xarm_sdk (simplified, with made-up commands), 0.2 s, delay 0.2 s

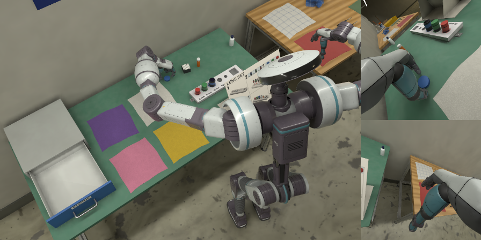R 518 -502 282, 0 0 -100, 99 -15 0, 119, tips 21 -14 152, 30 130 154, 6 130 155. L 802 367 27, 0 0 -100, 3 100 0, 37, tips 21 -19 153, 22 -97 155, 9 -54 93. Base. Camera -620 606 1742, 52 -11 -85, -28 -96 -5
right.set_servo_cartesian([517.5, -502.3, 282.2, -179.8, 0.2, 81.6])
right.set_gripper_position(850)
right.move_thumb(21.3, -13.6, 151.9)
right.move_index(29.9, 129.6, 153.6)
right.move_middle(5.8, 130.3, 154.5)
left.set_servo_cartesian([801.8, 367.0, 27.3, 179.9, -0.3, 178.2])
left.set_gripper_position(261)
left.move_thumb(20.9, -18.6, 153.2)
left.move_index(21.6, -97.0, 154.8)
left.move_middle(8.9, -54.2, 92.8)
base.move(0.0, 0.0, 0.0)

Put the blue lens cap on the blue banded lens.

right.set_servo_cartesian([517.6, -502.3, 282.1, -179.8, 0.2, 81.6])
right.move_thumb(21.2, -13.5, 151.9)
right.move_index(30.0, 129.5, 153.6)
left.set_servo_cartesian([801.7, 367.2, 21.6, 179.8, -0.1, 178.1])
left.move_thumb(21.1, -18.4, 153.2)
left.move_middle(8.9, -54.2, 93.0)
base.move(-0.2, 0.1, 0.0)
